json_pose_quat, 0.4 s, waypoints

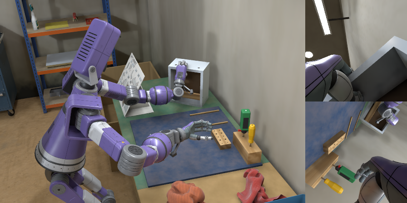R 601 -220 1051, 94 -32 -9, 32 95 -6, 64, tips 15 7 125, 21 86 125, 4 86 125, -12 87 121. L 692 467 1102, 46 89 -1, -1 -1 -100, 9, tips 15 -28 125, 21 -52 124, 6 -53 124, -13 -53 121. Base. Camera 119 -1497 1999, 15 86 -49, 98 -21 -6
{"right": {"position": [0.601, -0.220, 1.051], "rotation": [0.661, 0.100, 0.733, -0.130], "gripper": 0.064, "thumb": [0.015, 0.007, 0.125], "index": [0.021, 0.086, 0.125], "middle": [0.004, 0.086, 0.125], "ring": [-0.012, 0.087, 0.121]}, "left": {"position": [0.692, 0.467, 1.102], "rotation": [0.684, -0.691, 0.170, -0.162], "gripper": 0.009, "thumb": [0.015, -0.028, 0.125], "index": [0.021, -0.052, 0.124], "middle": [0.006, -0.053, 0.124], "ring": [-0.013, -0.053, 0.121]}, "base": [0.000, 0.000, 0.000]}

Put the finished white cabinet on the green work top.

{"right": {"position": [0.600, -0.220, 1.052], "rotation": [0.661, 0.101, 0.732, -0.130], "thumb": [0.015, 0.008, 0.125]}, "left": {"position": [0.681, 0.471, 1.098], "rotation": [0.686, -0.688, 0.169, -0.162], "gripper": 0.000, "thumb": [0.023, -0.081, 0.093], "index": [0.019, -0.027, 0.110], "middle": [0.005, -0.041, 0.117], "ring": [-0.011, -0.048, 0.118]}}
